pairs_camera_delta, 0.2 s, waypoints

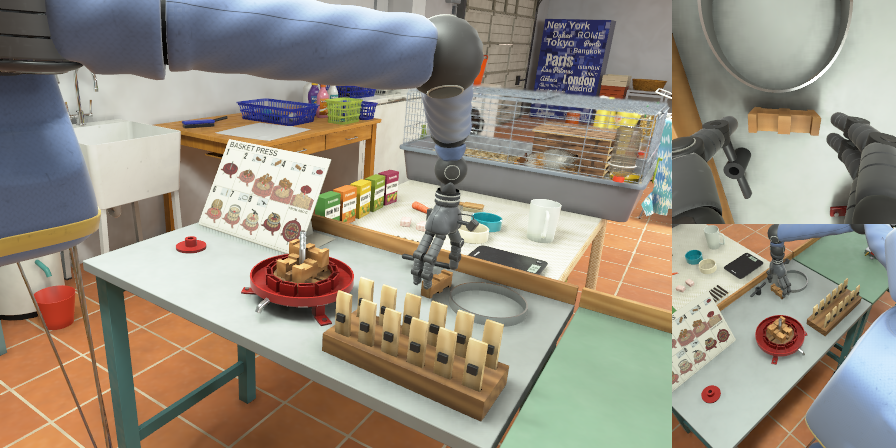R 261 117 1333, -4 94 34, -68 22 -70, 122, tips 0 -73 176, 15 71 178, -15 71 178. Base. Camera 1415, 4 -94 -34

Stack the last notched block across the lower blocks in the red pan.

position x=-1 y=+13 z=+5 grip=+1 thumb thumb_x=+0 thumb_y=+0 thumb_z=+0 index index_x=+0 index_y=+0 index_z=+0 middle middle_x=+0 middle_y=+0 middle_z=+0 | base forward=+0 left=+0 turn_left=+0.0
